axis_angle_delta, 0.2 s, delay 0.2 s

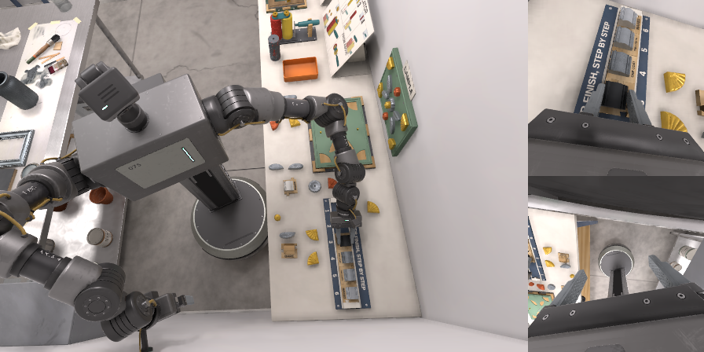R 512 -119 411, 0 0 -100, 0 -100 0, 110. L 504 460 34, 65 -25 -72, -36 -93 0, 40. Base. Camera 606 219 1247, -37 4 -93, 39 91 -11

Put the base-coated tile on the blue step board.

right position: 0.0 0.0 0.0
left position: 0.0 0.0 0.2; rotation: 0.91 0.40 -0.09 0.2; gripper: 5.6
base: 0.0 0.0 0.0
